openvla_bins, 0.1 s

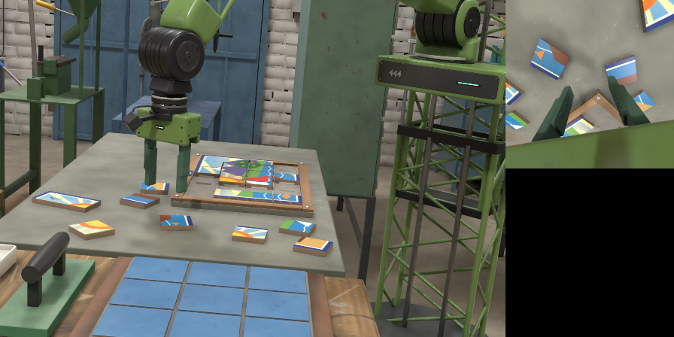R -160 32 1316, -7 97 24, -86 -18 47, 60. Base. Camera 391, 8 -97 -24

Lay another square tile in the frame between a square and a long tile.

115 132 110 127 137 130 147 128 128 128
